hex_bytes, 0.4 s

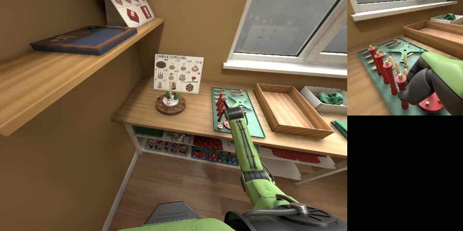R 328 545 534, -24 81 54, 91 0 42, 4, tips 15 32 124, 16 59 126, 7 44 69, -10 40 61. Base. Camera 642, 0 73 68, 100 0 0

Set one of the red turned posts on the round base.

8E57EE7067F07FF818FFF8008008008008008008018027E380080D7E2800800800
